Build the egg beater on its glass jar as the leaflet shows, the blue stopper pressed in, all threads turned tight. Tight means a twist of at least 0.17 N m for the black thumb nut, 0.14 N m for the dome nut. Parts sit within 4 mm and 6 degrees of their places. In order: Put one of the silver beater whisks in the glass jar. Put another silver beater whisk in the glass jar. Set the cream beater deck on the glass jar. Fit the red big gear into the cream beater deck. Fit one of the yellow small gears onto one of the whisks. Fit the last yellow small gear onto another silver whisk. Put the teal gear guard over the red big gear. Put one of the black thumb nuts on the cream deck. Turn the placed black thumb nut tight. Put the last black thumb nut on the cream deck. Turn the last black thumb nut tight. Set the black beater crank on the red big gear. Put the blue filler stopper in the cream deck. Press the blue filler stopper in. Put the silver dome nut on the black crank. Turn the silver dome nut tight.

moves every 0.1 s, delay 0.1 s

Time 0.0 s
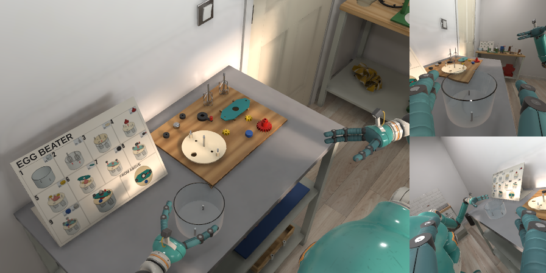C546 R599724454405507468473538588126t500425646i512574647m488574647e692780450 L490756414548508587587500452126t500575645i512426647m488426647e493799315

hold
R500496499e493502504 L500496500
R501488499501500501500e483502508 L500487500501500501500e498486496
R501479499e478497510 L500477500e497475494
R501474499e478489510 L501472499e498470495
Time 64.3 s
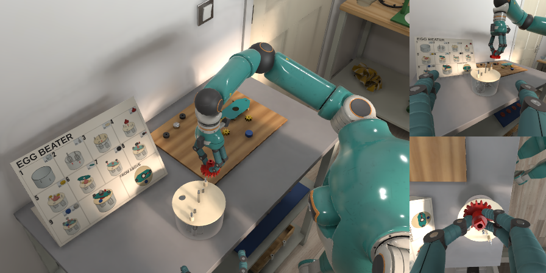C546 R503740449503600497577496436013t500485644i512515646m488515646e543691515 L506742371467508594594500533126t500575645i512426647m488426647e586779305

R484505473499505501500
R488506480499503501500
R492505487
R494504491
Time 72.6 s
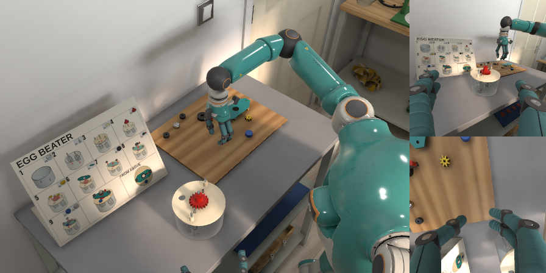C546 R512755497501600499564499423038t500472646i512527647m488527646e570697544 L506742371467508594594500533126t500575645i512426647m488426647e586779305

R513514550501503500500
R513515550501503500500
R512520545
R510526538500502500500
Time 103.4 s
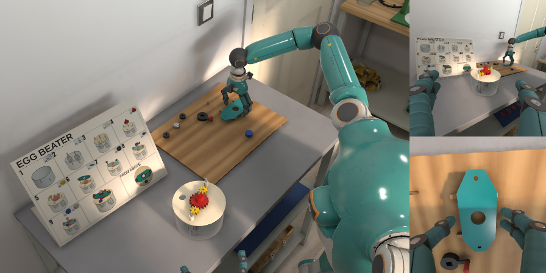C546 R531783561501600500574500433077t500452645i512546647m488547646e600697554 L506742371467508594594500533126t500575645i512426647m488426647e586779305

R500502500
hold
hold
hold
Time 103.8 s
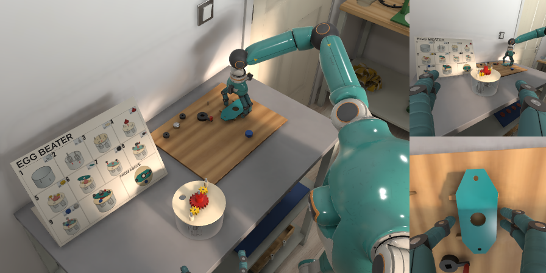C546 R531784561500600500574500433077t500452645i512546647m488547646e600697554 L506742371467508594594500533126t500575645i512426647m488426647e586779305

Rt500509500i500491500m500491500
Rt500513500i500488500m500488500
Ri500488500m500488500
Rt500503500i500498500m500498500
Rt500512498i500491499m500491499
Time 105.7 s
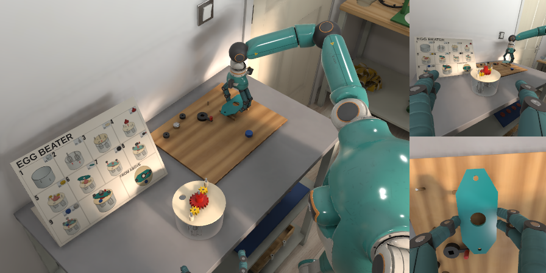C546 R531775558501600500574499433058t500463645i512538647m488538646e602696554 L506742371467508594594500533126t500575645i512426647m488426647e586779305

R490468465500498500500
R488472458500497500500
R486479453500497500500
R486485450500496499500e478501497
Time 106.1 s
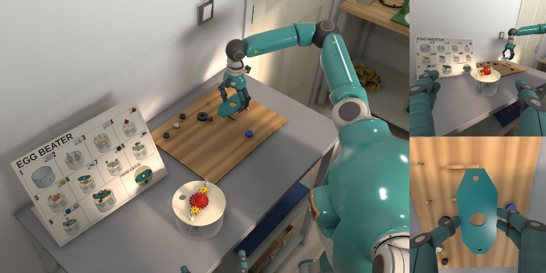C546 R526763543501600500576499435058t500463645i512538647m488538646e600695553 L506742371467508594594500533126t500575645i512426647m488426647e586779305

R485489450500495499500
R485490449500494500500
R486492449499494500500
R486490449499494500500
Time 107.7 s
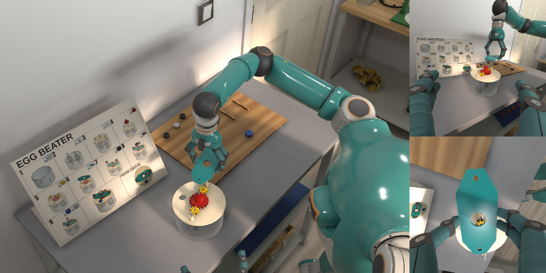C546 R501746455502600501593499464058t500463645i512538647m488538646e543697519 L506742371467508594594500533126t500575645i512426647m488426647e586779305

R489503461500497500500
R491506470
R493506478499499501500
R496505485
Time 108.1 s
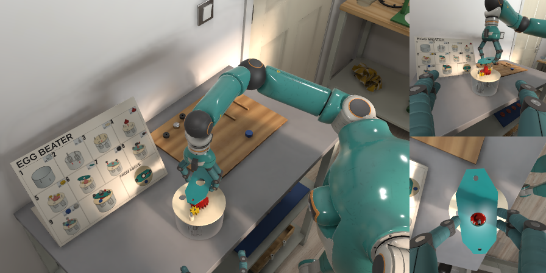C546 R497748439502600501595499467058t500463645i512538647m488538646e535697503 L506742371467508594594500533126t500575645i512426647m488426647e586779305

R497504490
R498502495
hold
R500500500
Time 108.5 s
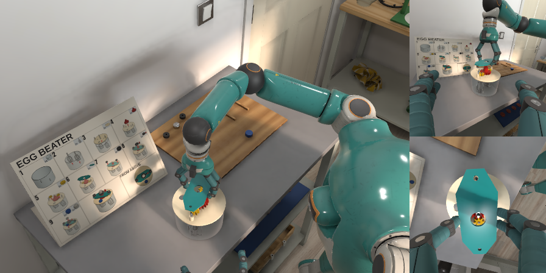C546 R496749435501600500595499468058t500463645i512538647m488538646e534698499 L506742371467508594594500533126t500575645i512426647m488426647e586779305

hold
R500501500
R501505500
R501510500501500500500
R501510500
R501507500
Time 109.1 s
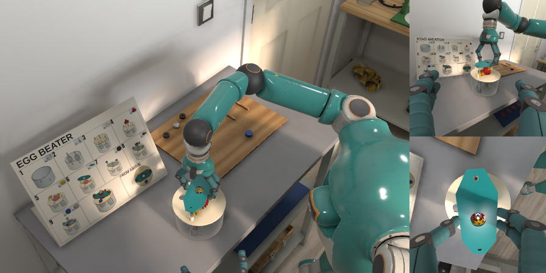C546 R496751435501600501595500468058t500463645i512538647m488538646e533699499 L506742371467508594594500533126t500575645i512426647m488426647e586779305

R500504500
hold
hold
hold
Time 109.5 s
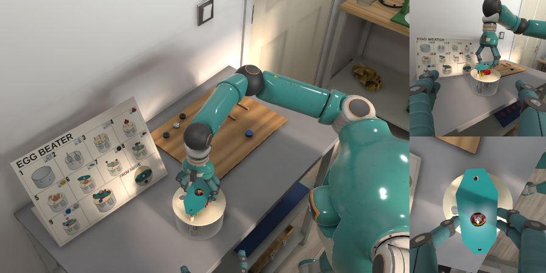C546 R496753435501600501595500468058t500463645i512538647m488538646e533700500 L506742371467508594594500533126t500575645i512426647m488426647e586779305

hold
R500501500
R500503500e500498500
R499505500
R499504500
R500504500
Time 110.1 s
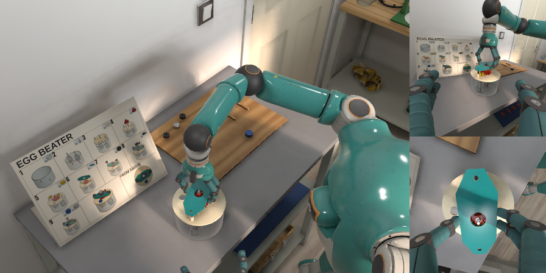C546 R496755435501600501595500468058t500463645i512538647m488538646e533700500 L506742371467508594594500533126t500575645i512426647m488426647e586779305

R501505500
R500506500
R500505500
R500505500
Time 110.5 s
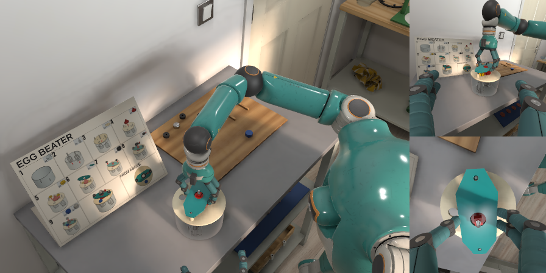C546 R496757435501600501595500468058t500463645i512538647m488538646e533701500 L506742371467508594594500533126t500575645i512426647m488426647e586779305

R500505500
R500505500
R500505500
R500504500
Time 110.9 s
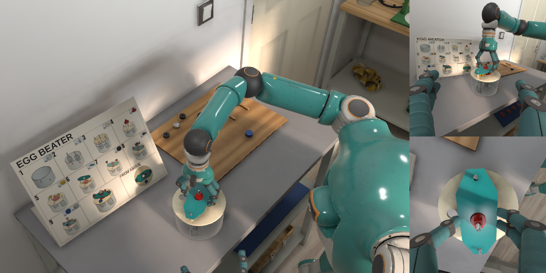C546 R496759435501600501595500468058t500463645i512538647m488538646e533702500 L506742371467508594594500533126t500575645i512426647m488426647e586779305

hold
hold
R500500500
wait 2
Rt500515497i500487498m500487498
Rt500499500i500499500m500499500
Rt500498500i500501500m500501500
Rt500498500i500503500m500503500
Rt500498500i500504500m500504500
Rt500494500i500507500m500507500
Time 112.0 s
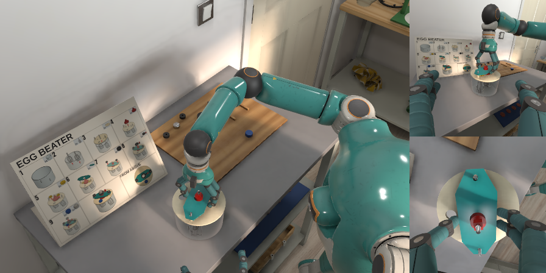C546 R496760435501600501595500468063t500460645i512540647m488540646e533703500 L506742371467508594594500533126t500575645i512426647m488426647e586779305

Rt500493500i500505500m500505500
Rt500495500i500503500m500503500
hold
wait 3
R500495500
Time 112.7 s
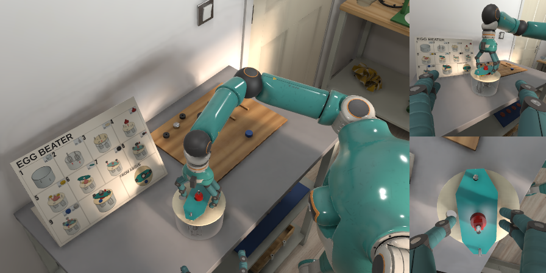C546 R496760435501600501595500468074t500454645i512545647m488545646e533703500 L506742371467508594594500533126t500575645i512426647m488426647e586779305

R500485500
R500477500
R500475500
R500481500
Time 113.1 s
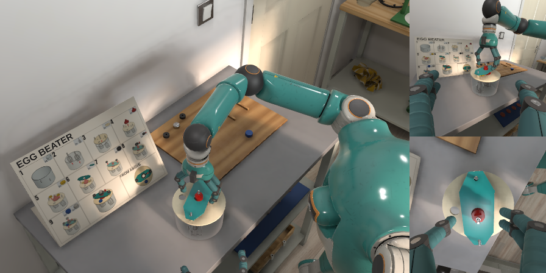C546 R496753435501600501595500468074t500454645i512545647m488545646e533700500 L506742371467508594594500533126t500575645i512426647m488426647e586779305

hold
R500498500
hold
R500500500
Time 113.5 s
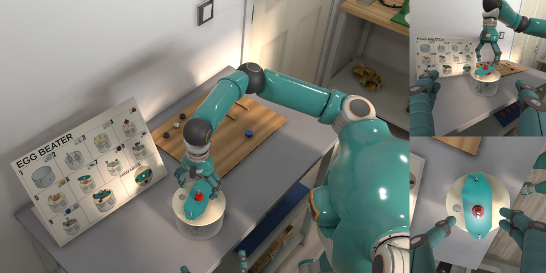C546 R496749435501600501595500468074t500454645i512545647m488545646e534698499 L506742371467508594594500533126t500575645i512426647m488426647e586779305

R500494501500499500500t500509500i500492500m500491500
R500482503499498499500t500513500i500488500m500488500
R499478514499494500500i500488500m500488500
R497486534500489500500t500512500i500488500m500488500
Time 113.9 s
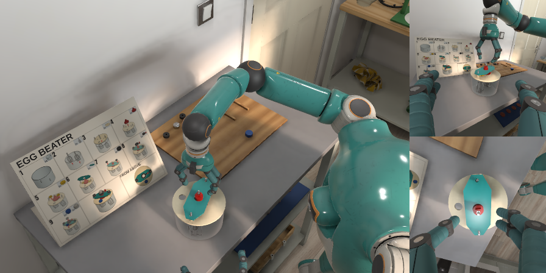C546 R496744436501600500595499470058t500462645i512537647m488537647e534696499 L506742371467508594594500533126t500575645i512426647m488426647e586779305

R495496549500485500500t500501500i500499500m500499500
R495504554500483500500t500508499i500494499m500494499
R495509555500482500500t500503500i500496500m500497500
R495510554500482500500t500504500i500495500m500495500
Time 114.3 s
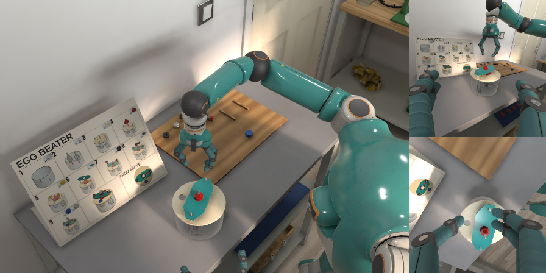C546 R494744457501600500600499492043t500470645i512531646m488530646e539696512 L506742371467508594594500533126t500575645i512426647m488426647e586779305

R495510554500481500500t500503500i500496500m500496500
R495509554501481500500t500510498i500493499m500492499
R495509554501481500500t500502500i500498500m500498500e519503524
R496509554500481500500t500508498i500493498m500493498e519502522
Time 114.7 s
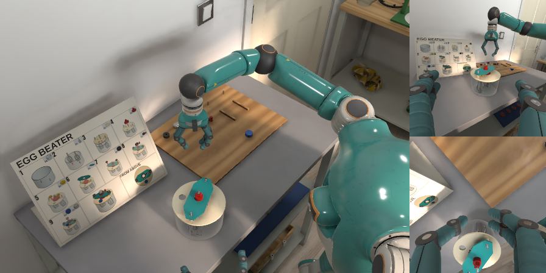C546 R492748480501600500598499520030t500476644i512524646m488524646e547700526 L506742371467508594594500533126t500575645i512426647m488426647e586779305

R496510554500481500500t500496502i500501501m500502501e518504520
R495510554500482500500t500497501e517504517
R495510554500482500500i500503501
R495509554500481500500
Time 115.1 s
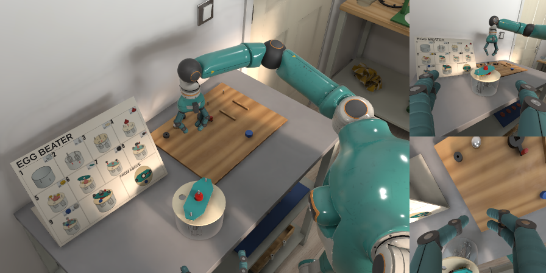C546 R490752504502600500589499545031t500475645i512524647m488524647e555701534 L506742371467508594594500533126t500575645i512426647m488426647e586779305

R495510554501481500500
R495509554501481501500
R495509554500481501500
R495509554500481500500
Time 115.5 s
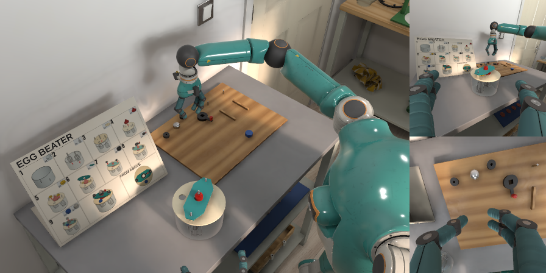C546 R487756527501600500573499568033t500474645i512525647m488525647e560704539 L506742371467508594594500533126t500575645i512426647m488426647e586779305

R495514551500482500500
R496521547501484500500
R497527536501489500500
R498529518501493501500
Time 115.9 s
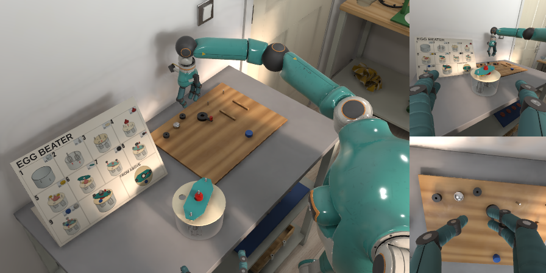C546 R486763548502600500555499584033t500474645i512525647m488525647e559707539 L506742371467508594594500533126t500575645i512426647m488426647e586779305

R499523505500496501500
R500511500
hold
hold
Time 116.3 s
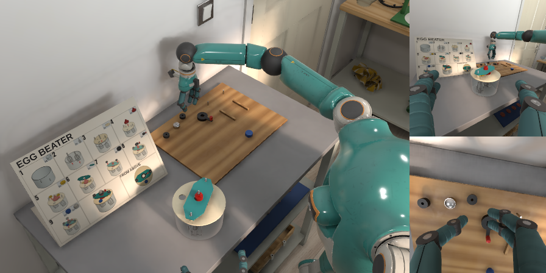C546 R485771551501600500550499586033t500474645i512525647m488525647e558711539 L506742371467508594594500533126t500575645i512426647m488426647e586779305

hold
B500500505
B500500519
B499500537
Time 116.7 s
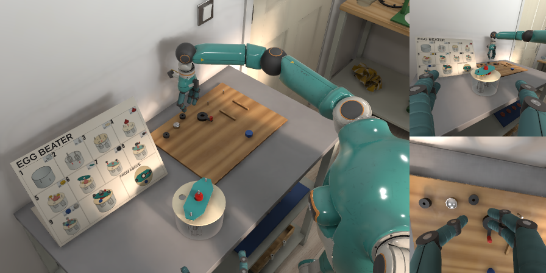C546 R484771550501600500550499587033t500474645i512525647m488525647e558711539 L507742370466508594594500534126t500575645i512426647m488426647e587779305

B499501550
B499501551
B499500541
R500500501 B499500524
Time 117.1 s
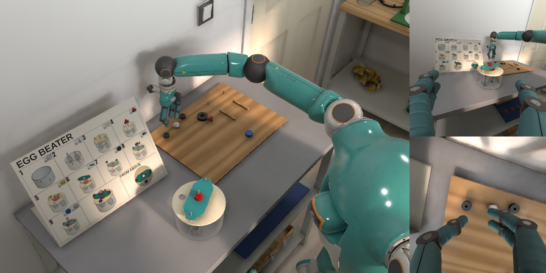C546 R467771528501600500537499593033t500474645i512525647m488525647e543711529 L515742354453508588588500547126t500575645i512426647m488426647e602779301

hold
hold
hold
hold
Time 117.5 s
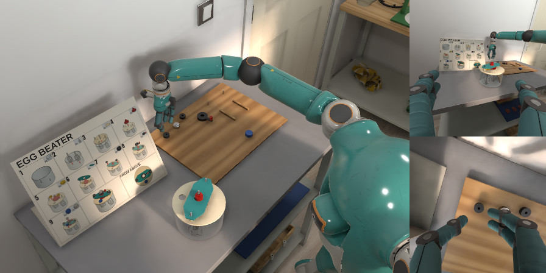C546 R465771525501600501535499594033t500474645i512525647m488525647e539711526 L516742351451508587587500549126t500575645i512426647m488426647e607779301

hold
R500501500
R500506500
R500512500
R500518500
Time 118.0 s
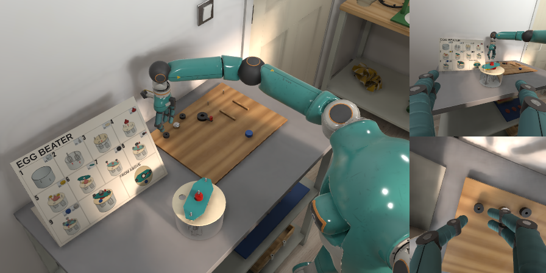C546 R465772525501600500535499594033t500474645i512525647m488525647e539712526 L516742351451508587587500549126t500575645i512426647m488426647e607779301

R500521500
R500520500
R500516500
R500511500
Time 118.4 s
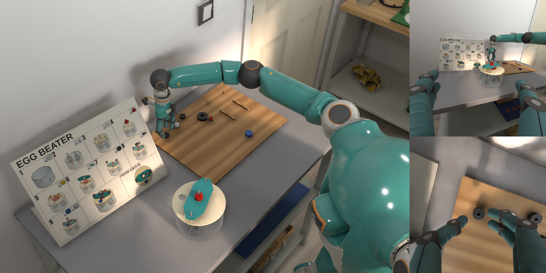C546 R465780525501600500535499594033t500474645i512525647m488525647e539715526 L516742351451508587587500549126t500575645i512426647m488426647e607779301

R500508500
R500505500
R500504500
hold
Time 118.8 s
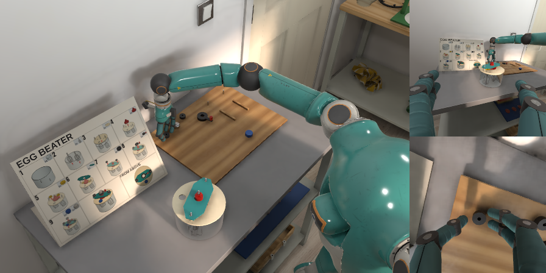C546 R465784525501600500535499594033t500474645i512525647m488525647e539717526 L516742351451508587587500549126t500575645i512426647m488426647e607779301

hold
hold
Rt500505500i500495500m500494500
hold
Ri500495500
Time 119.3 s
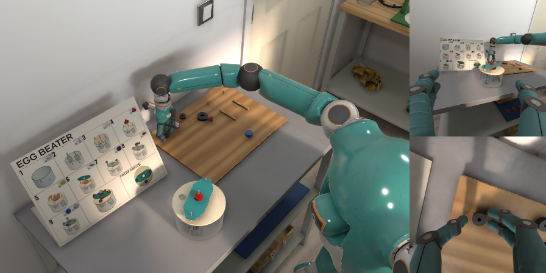C546 R465784525501600500535499594032t500475645i512524647m488524647e538717526 L516742351451508587587500549126t500575645i512426647m488426647e607779301

Rt500505500i500495500m500494500
Rt500504500i500495500m500494500
Rt500504500i500495500m500494500
Rt500505500i500495500m500494500
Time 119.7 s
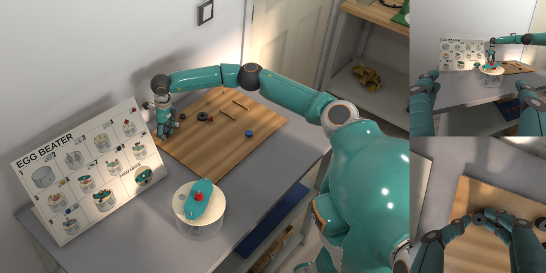C546 R465784525501600500535499594019t500481645i512518647m488517647e538717526 L516742351451508587587500549126t500575645i512426647m488426647e607779301

Rt500501500i500499500m500498500
Rt500509497i500494498m500493497
Rt500516493i500488495m500487494
Rt500522489i500484493m500483492
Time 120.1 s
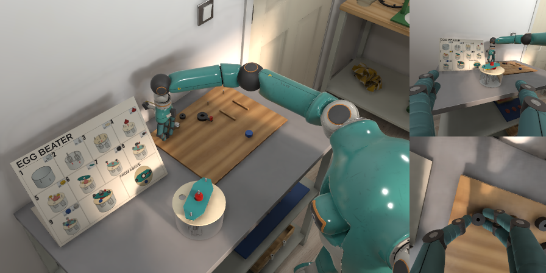C546 R465784525501600500535499594017t500482646i512516647m488515647e538717526 L516742351451508587587500549126t500575645i512426647m488426647e607779301

Rt500520490m500484493
R500498500t500521491i500484494m500483493
R500493501t500520491
R500489501500500501500
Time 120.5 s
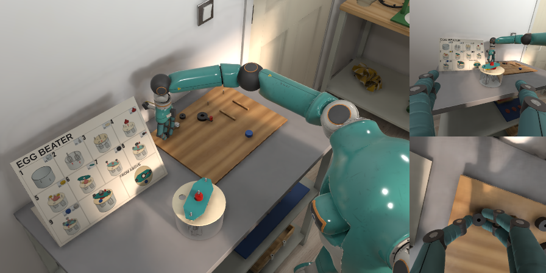C546 R465784525501600500535499594013t500484644i512515646m488514647e538717526 L516742351451508587587500549126t500575645i512426647m488426647e607779301

R500488500
R500491500
hold
R500499500
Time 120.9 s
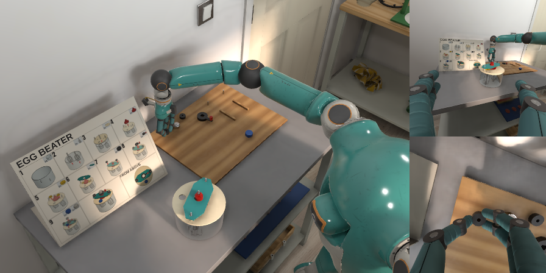C546 R465780525500600500535500594013t500484645i512515646m488514647e539715526 L516742351451508587587500549126t500575645i512426647m488426647e607779301

hold
hold
R503490493
R506478485500499500500
R511468475500493500500
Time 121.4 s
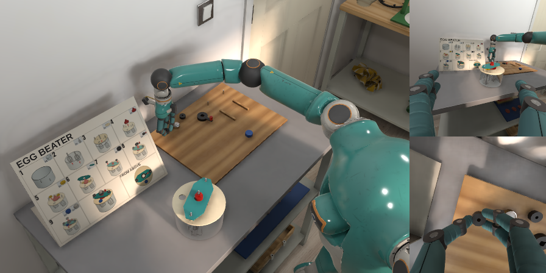C546 R465777523500600500534500594013t500484645i512515646m488514647e540714527 L516742351451508587587500549126t500575645i512426647m488426647e607779301

R515464467500486500500
R519469459501479500500
R521477454501475500500
R522483451500468499500
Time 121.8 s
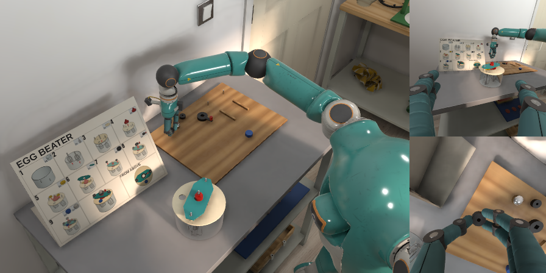C546 R472763508499600501511499599013t500484645i512515646m488514647e543707530 L516742351451508587587500549126t500575645i512426647m488426647e607779301

R523485451500463499500
R523486450500460499500
R522486450500460500500e493493492
R519487448500460500500
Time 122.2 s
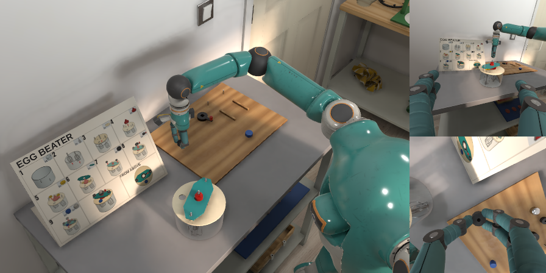C546 R482756487499600502457498590013t500484645i512515646m488514647e543705530 L516742351451508587587500549126t500575645i512426647m488426647e607779301

R516487447500460499500
R510486447500460499500
R506486446500460500500
R504487445500461500500
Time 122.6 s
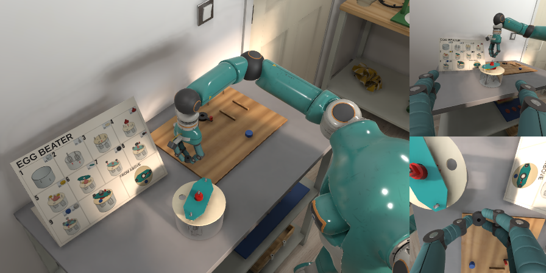C546 R488750464499600501414498551013t500484645i512515646m488514647e537703522 L516742351451508587587500549126t500575645i512426647m488426647e607779301

R504487445501461500500
R503488445500464500500
R503490446500468500500e482494458
R503497451500475500500
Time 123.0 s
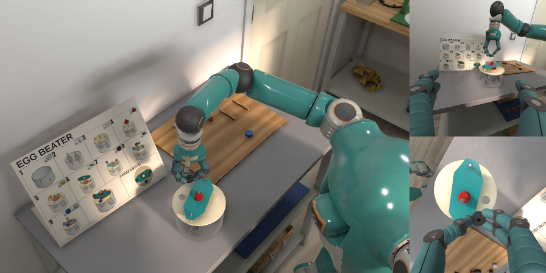C546 R490745440498600501400498498013t500484645i512515646m488514647e527703506 L516742351451508587587500549126t500575645i512426647m488426647e607779301

R503504458500482500500
R502510469500488500500
R501509478500492500500
R501508485499496500500
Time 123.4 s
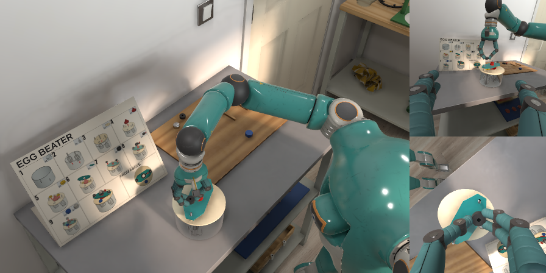C546 R491747424498600501404499472013t500484645i512515646m488514647e522703491 L516742351451508587587500549126t500575645i512426647m488426647e607779301

R501506489
R500504495
hold
hold
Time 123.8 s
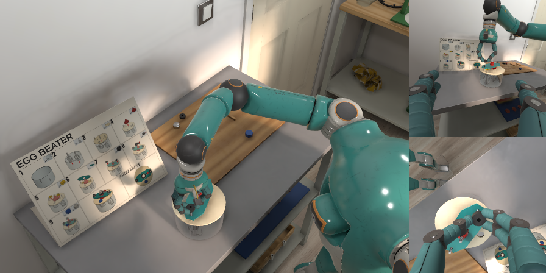C546 R491749420498600500405498470013t500484645i512515646m488514647e521704488 L516742351451508587587500549126t500575645i512426647m488426647e607779301

R500500500
hold
R500501500500500501500
R500503500
R500504500
R501505500
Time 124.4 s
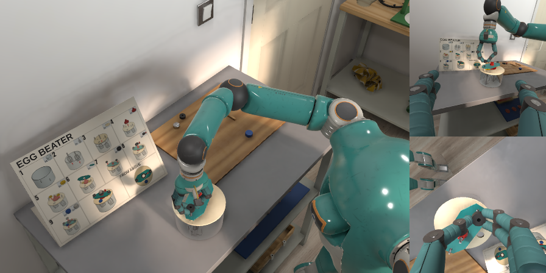C546 R491750420497600500404498470013t500484645i512515646m488514647e521704488 L516742351451508587587500549126t500575645i512426647m488426647e607779301

R501506500
R500506500500500501500
R500506500
R500506500
